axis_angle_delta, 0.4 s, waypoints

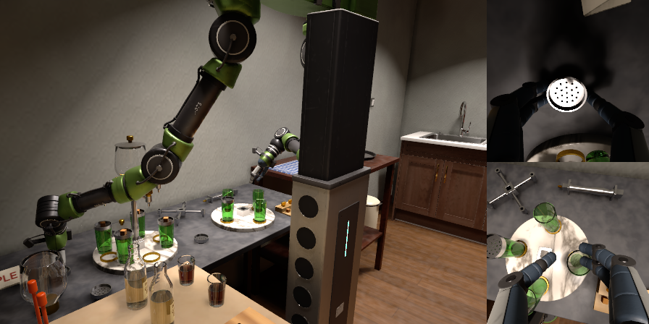R 409 -249 173, 48 13 -87, 26 -96 0, 34, tips 0 -26 146, 12 25 147, -12 25 146. L 485 571 19, 0 1 -100, 94 -34 0, 51, tips 0 34 145, 12 -35 147, -12 -34 147. Base. Camera -568 855 608, 67 -70 -23, -72 -69 2

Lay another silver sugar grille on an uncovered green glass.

right position: 0.0 0.0 0.0; gripper: 3.4; thumb: 0.0 -0.1 -0.1; index: 0.0 0.0 0.0; middle: 0.0 0.1 0.0
left position: 0.1 0.0 4.8; rotation: 0.28 -0.76 0.59 0.8; gripper: 3.6; thumb: 0.0 -1.2 -0.3; index: 0.0 1.0 -0.1; middle: 0.0 0.9 -0.2
base: 0.0 0.0 0.0
